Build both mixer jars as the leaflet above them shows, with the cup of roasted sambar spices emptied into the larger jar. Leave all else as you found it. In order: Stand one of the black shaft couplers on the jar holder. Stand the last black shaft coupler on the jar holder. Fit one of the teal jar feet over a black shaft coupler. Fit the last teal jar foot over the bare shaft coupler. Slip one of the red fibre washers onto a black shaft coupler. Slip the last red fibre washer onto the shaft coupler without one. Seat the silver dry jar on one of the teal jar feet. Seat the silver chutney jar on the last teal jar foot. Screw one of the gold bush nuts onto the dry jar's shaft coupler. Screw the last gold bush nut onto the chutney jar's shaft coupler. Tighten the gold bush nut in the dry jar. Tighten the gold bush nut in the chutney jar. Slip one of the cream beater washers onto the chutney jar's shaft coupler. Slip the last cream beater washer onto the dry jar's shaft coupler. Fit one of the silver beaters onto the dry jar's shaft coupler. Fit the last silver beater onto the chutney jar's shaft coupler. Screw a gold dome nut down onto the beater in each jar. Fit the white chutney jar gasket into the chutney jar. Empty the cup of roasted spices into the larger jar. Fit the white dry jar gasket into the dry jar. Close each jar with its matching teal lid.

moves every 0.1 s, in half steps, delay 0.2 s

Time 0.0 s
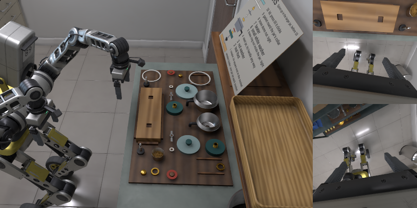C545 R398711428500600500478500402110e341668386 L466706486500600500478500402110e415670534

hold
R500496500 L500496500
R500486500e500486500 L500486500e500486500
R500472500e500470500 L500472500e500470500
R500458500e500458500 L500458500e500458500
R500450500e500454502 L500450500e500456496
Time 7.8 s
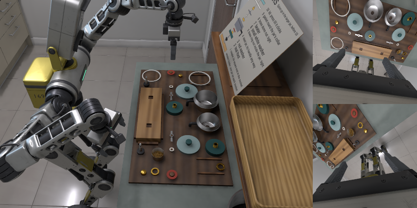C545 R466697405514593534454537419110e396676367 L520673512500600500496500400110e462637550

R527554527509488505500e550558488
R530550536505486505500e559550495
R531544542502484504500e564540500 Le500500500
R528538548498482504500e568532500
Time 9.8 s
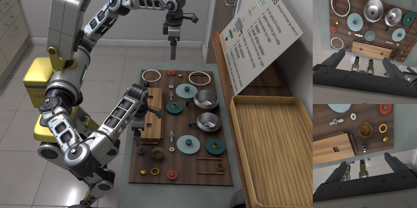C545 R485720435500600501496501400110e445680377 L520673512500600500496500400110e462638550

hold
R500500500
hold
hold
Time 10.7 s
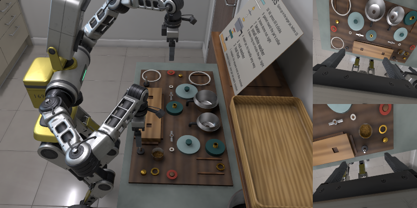C545 R485723435500600500496500400110e445681377 L517678515500600500496500400110e460637558

R498530500500500500460 L448582562500500500460e477518604
R500528500500500500460 L446584564500500500460e476524596
R500524500500500500466 L446586564500500502460e481538594
R500518502 L446588562500500502463e483548589
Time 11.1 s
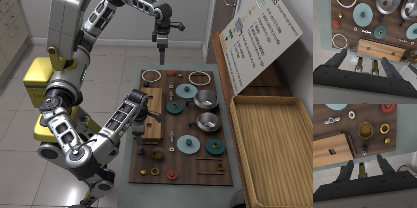C545 R485730435500600500496500400034e445683376 L505697530501600500496500400061e455640580

R500514502 L448592560e480552580
L453592557e483560574
L458588551e484564567
R500500500 L465580540e490564553
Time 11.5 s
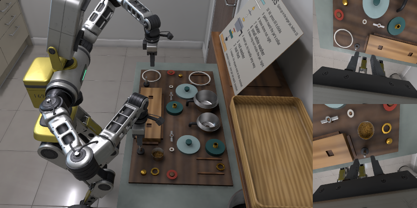C545 R485732435500600500496500400034e445684376 L494716542500600500496500400034e451651598

L474570529e493552537
L486556518e499538522
L493542509e505532513
L498524502e505524509
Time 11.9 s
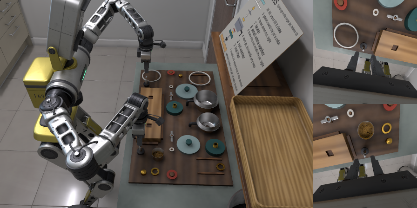C545 R485732435500600500496500400034e445684376 L489729548500600500496500400034e449663607

hold
L500500500
hold
hold
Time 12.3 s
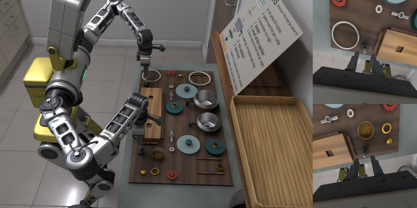C545 R485732435500600500496500400034e445684376 L489732548500600500496500400034e450666608

R500514500 L500512500
R500534500 L500534500
R500552500 L500552502
R502560500 L500560500
R500554500 L500554500e514530500
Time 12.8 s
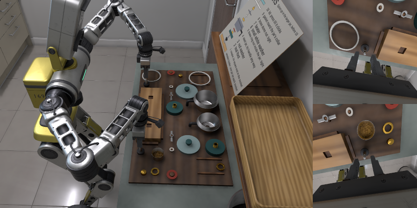C545 R485738435500600500496500400034e445687376 L489738548500600500496500400034e451668608

R500542500 L500542500e510528503
R500526500 L500524500e506518501
L500510500
hold
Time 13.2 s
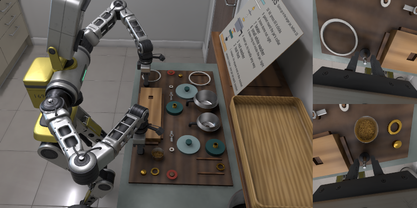C545 R485747436500600500496500400034e445690376 L489747548500600500496500400034e453673608

R500498500500500498466 L500500500500500500466
R500500500
R500500500500500500500
hold
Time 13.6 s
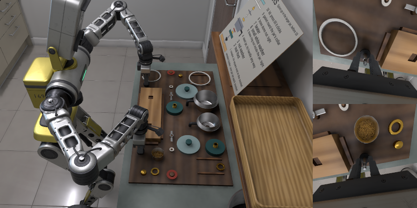C545 R485747435501600500496500400010e445690375 L489748548500600500496500400010e453673608

hold
hold
R502478504 L500478496
R502454514 L502454486
R513438544e539466529 L510436455
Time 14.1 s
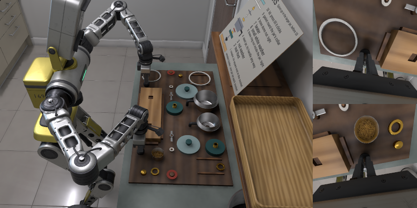C545 R485747436500600500496500400010e445690376 L489747548500600500496500400010e453673608

R521436575 L515436423
R528448598 L520450400
R529468606 L519468390e561462409
R526490598 L516490399e553472414
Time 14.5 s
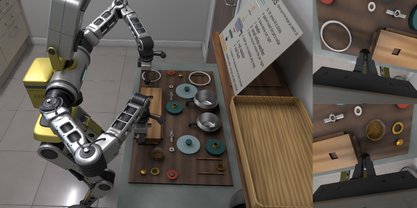C545 R489733450500600500496500400010e457683385 L492734534500600500496500400010e461665597

R521504579 L514506417
R514518550 L510520449
R507526525 L507524477
R501518508 L503516494
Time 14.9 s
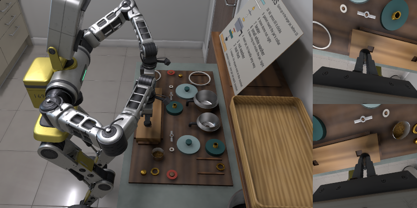C545 R493733466500600500497500400010e468681399 L495733517500600500496500400010e471662582

R500506500
hold
hold
R500510500 L500512502
